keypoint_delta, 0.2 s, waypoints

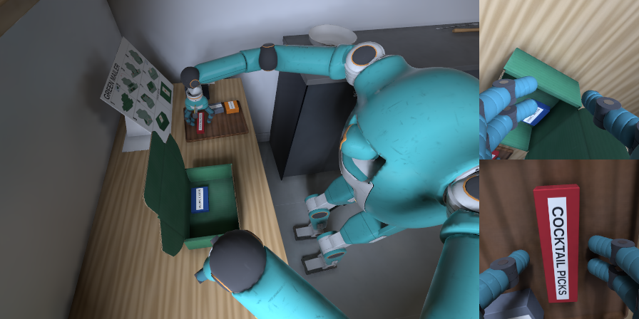R -174 683 730, -1 99 13, -100 0 -9, 52, tips 0 -36 146, 12 34 146, -12 34 146. L -43 530 126, -17 96 24, -78 2 -62, 40, tips 0 29 146, 12 -28 147, -12 -28 147. Base. Camera 1508, 0 80 60, 100 0 0

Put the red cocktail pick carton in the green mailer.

R500499500492501499508500500t500505499i500496500m500496500 L500500500497500497504500503t500500500i500500500m500500500
